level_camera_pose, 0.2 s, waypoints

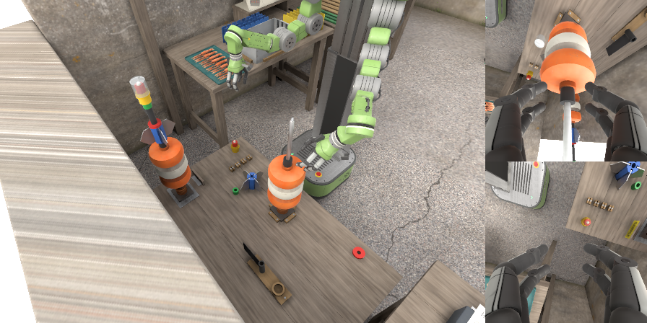R -70 846 1214, -1 100 0, -54 0 -84, 54, tips 18 -35 146, 18 35 147, -18 34 147, -18 -35 146. L 190 811 671, -55 81 19, -33 0 -94, 57, tips 20 36 146, 18 -37 147, -18 -42 146, -18 40 146. Base. Camera 1235, -4 77 64, 100 6 0
R482712554499600500446500416054t500500500i500500500m500500500r500500500 L547703418445581519467500406057t500500500i500500500m500500500r500500500 B500500500

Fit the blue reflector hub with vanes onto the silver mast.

L550698424442581510482500402061t499502500i500498500m500503501r500499500
